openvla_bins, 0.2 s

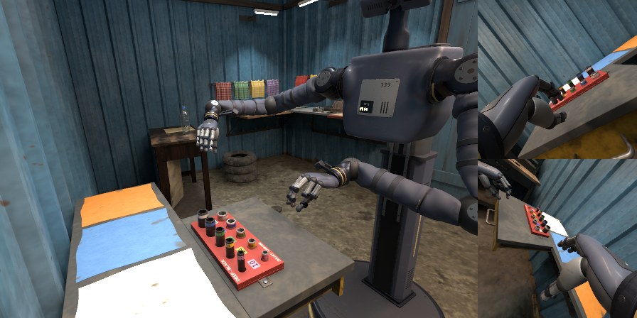R -107 -36 1010, 2 100 -5, -10 -5 -99, 96, tips 15 -12 123, 21 106 124, 4 106 125, -13 107 122, -28 104 102. L 164 131 727, -57 81 -12, 65 54 53, 23, tips 15 -28 125, 24 -65 126, 7 -65 125, -10 -40 66, -21 -39 59. Base. Camera 1207, -5 -95 -29

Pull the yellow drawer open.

128 128 128 128 128 128 255 128 128 128 128 128 128 128 128 128 128 128 128 128 128 128 128 128 128 128 128 128 60 128 128 128 128 128 128 128 128 128 128 128 128 128 128 128 95 128 128
